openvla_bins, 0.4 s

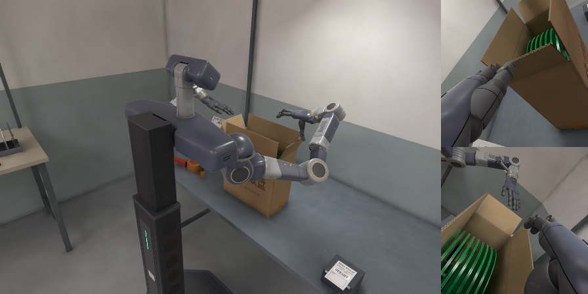R 331 -84 1313, -32 66 68, -61 -69 38, 96, tips 15 -36 106, 21 130 107, 4 130 108, -13 131 104, -31 125 84. L -28 -168 1614, 19 90 39, -93 4 37, 30, tips 55 -103 75, 27 -143 97, 4 -153 102, -18 -145 98, -40 -123 85. Base. Camera 996, 2 -89 -46

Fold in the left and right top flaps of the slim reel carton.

125 139 136 129 128 127 255 128 128 128 128 128 128 128 128 128 128 128 128 128 128 128 132 141 130 128 128 128 78 128 128 128 128 128 128 128 128 128 128 128 128 128 128 128 128 128 128
